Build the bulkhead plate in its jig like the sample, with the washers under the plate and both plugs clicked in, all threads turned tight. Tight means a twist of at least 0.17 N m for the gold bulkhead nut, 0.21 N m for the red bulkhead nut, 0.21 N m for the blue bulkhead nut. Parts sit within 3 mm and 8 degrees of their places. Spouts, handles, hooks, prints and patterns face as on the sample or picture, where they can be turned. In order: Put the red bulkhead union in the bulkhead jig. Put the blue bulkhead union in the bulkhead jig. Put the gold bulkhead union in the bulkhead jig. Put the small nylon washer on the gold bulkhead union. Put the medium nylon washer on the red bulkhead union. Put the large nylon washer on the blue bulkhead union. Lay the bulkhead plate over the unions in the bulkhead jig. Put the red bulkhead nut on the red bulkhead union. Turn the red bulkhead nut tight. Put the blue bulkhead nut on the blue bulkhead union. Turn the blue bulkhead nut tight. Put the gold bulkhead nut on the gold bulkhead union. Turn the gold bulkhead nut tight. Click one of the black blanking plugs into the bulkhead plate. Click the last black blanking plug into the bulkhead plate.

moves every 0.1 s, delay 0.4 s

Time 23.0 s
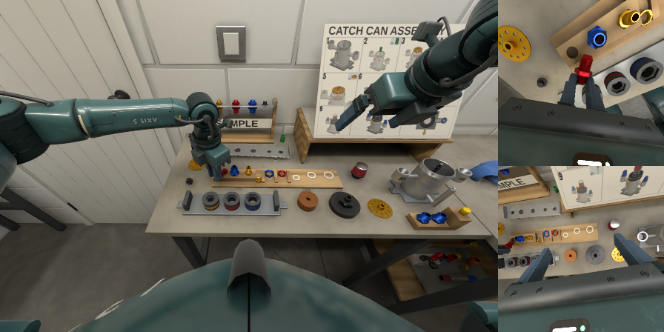C545 R564555336494587549599500511110e629528272 L477604342500600500577500436017e412538306 E500546

L489504505500460500500
L492505504500465500500
L494505503500469501500
L496505502500475501500
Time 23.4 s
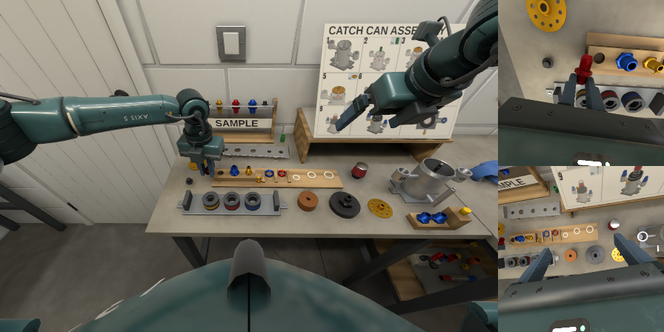C545 R564555336494587549599500511110e629528272 L471603344500600500600500492017e409537304 E500546

L497505501500481500500
L498505500500487500500
L499505500500492500500
L500503500500496500500
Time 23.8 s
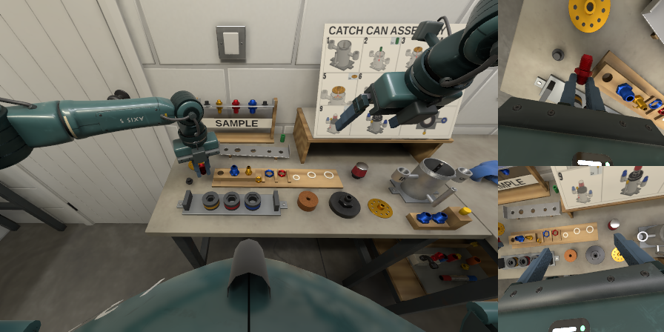C545 R564555336494587549599500511110e629528272 L468605346500600500591500541017e407538303 E500546

hold
hold
L500506501501500500500
L499512501
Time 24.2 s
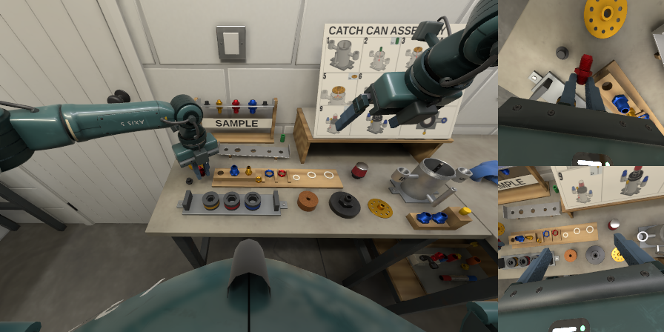C545 R564555336494587549599500511110e629528272 L467608346500600499583500556017e407539303 E500546

L499513500e500501500
L500510500e502500501
L501506500e502502501
L500505500
